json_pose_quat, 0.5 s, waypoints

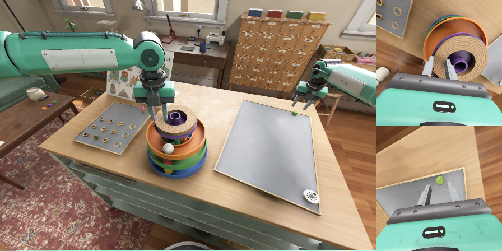R 754 -565 73, 13 -6 -99, -50 -87 -2, 42. L 521 95 212, 0 1 -100, 1 -100 -1, 29. Base. Camera 137 -2 559, 70 0 -71, 0 -100 0
{"right": {"position": [0.754, -0.565, 0.073], "rotation": [0.010, 0.963, -0.258, 0.071], "gripper": 0.042}, "left": {"position": [0.521, 0.095, 0.212], "rotation": [0.007, -1.000, -0.007, -0.001], "gripper": 0.029}, "base": [0.000, 0.000, 0.000]}

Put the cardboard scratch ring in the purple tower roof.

{"left": {"position": [0.521, 0.095, 0.209], "rotation": [0.006, -1.000, -0.007, -0.001], "gripper": 0.024}}
